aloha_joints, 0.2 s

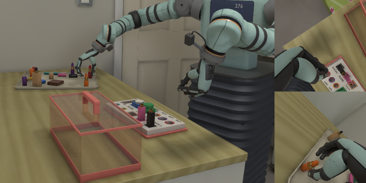R joints 7 75 -15 108 59 -78 92, 442 -488 869, 0 0 -100, 81 -59 0, 35, tips 13 16 105, 20 63 105, 5 64 105. L joints 71 24 -12 41 101 -125 143, 633 145 966, -9 -87 -48, -4 -48 88, 0, tips 10 -34 103, 18 -39 104, 3 -41 105. Torso joints 262. Base. Camera 1363 624 1195, -72 -64 -27, -67 74 4
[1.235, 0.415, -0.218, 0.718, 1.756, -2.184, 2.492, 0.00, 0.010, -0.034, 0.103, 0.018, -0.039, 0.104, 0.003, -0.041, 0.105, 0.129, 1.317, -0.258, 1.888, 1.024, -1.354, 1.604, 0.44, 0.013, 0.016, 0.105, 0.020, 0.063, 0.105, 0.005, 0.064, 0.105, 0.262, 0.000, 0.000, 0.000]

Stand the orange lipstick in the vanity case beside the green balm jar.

[1.235, 0.415, -0.218, 0.718, 1.756, -2.185, 2.492, 0.00, 0.011, -0.037, 0.103, 0.018, -0.040, 0.104, 0.003, -0.041, 0.104, 0.128, 1.261, -0.290, 1.848, 0.948, -1.316, 1.589, 0.21, 0.013, 0.023, 0.104, 0.020, 0.055, 0.105, 0.005, 0.056, 0.105, 0.262, 0.000, 0.000, 0.001]
